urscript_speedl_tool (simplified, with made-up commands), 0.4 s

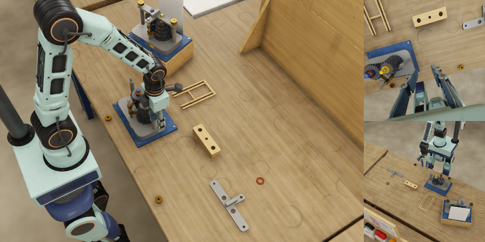R -87 1103 783, -1 100 0, 51 0 -86, 44. Base. Camera 1301, 0 81 58, 100 0 0

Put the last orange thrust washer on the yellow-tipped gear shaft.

speedl(in_tool([0.098, 0.118, 0.052, 0.00, 0.00, 0.00]), a=5)
rq_move(167)
set_base([0.000, 0.000, 0.000])
